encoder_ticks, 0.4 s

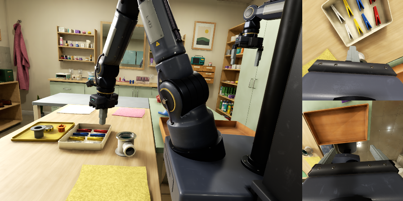R joints -13 11 10 83 -20 94 24, 410 -175 1232, 0 0 -100, 0 -100 0, 110. L joints 28 9 -26 122 -17 26 16, 257 484 942, 9 11 -99, 83 -56 1, 0. Torso joints 564. Base. Camera -385 312 1184, 98 -4 -21, -3 -100 7
1895,2175,2167,2990,1817,3122,2318,110,2370,2149,1756,3438,1855,2348,2232,0,564,0,0,2048

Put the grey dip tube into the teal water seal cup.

1895,2175,2167,2990,1817,3122,2319,110,2512,2275,1798,3182,2019,2483,2032,0,564,0,0,2048
